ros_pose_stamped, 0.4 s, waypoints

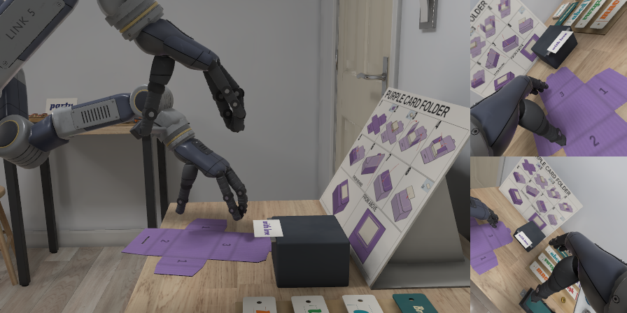R 408 -456 262, 0 0 -100, 100 0 0, 96, tips 15 -12 123, 21 106 124, 4 106 125, -13 107 122, -28 104 102. L 484 -229 57, 1 0 -100, -81 59 -1, 96, tips 15 12 123, 21 -106 124, 4 -106 125, -13 -107 122, -28 -104 102. Base. Camera 276 -1094 363, 28 93 -22, 95 -30 -2
right_pose: {position: {x: 0.4081, y: -0.4562, z: 0.2620}, orientation: {x: -0.707, y: -0.707, z: 0.000, w: 0.001}}
right_gripper: {position: 0.0960}
right_thumb: {thumb_x: 0.0149, thumb_y: -0.0120, thumb_z: 0.1231}
right_index: {index_x: 0.0211, index_y: 0.1056, index_z: 0.1242}
right_middle: {middle_x: 0.0039, middle_y: 0.1063, middle_z: 0.1253}
right_ring: {ring_x: -0.0126, ring_y: 0.1067, ring_z: 0.1216}
right_little: {little_x: -0.0282, little_y: 0.1043, little_z: 0.1022}
left_pose: {position: {x: 0.4840, y: -0.2294, z: 0.0568}, orientation: {x: -0.451, y: 0.892, z: -0.003, w: 0.001}}
left_gripper: {position: 0.0960}
left_thumb: {thumb_x: 0.0151, thumb_y: 0.0120, thumb_z: 0.1231}
left_index: {index_x: 0.0211, index_y: -0.1057, index_z: 0.1242}
left_middle: {middle_x: 0.0040, middle_y: -0.1062, middle_z: 0.1253}
left_ring: {ring_x: -0.0125, ring_y: -0.1069, ring_z: 0.1215}
left_little: {little_x: -0.0281, little_y: -0.1044, little_z: 0.1022}
base: {forward: 0.0000, left: 0.0000, turn_left: 0.000}

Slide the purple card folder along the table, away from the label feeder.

right_pose: {position: {x: 0.4079, y: -0.4561, z: 0.2618}, orientation: {x: -0.707, y: -0.707, z: 0.000, w: 0.001}}
left_pose: {position: {x: 0.4866, y: -0.2431, z: 0.0231}, orientation: {x: -0.449, y: 0.893, z: -0.005, w: 0.002}}
